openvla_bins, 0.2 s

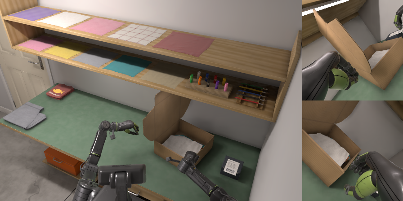R 230 378 1569, 14 60 79, 37 -77 52, 39, tips 15 20 124, 21 74 125, 4 74 126, -12 74 122, -28 76 109. L -99 218 1710, 55 57 61, -77 62 12, 0, tips 15 -42 124, 21 -52 126, 4 -51 125, -13 -51 122, -28 -53 110. Base. Camera 1384, 0 -82 -58

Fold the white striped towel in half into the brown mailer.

130 128 129 128 131 129 103 128 128 128 128 128 128 128 128 128 128 128 128 128 128 128 132 126 130 128 131 130 0 128 128 128 128 128 128 128 128 128 128 128 128 128 128 128 128 128 128
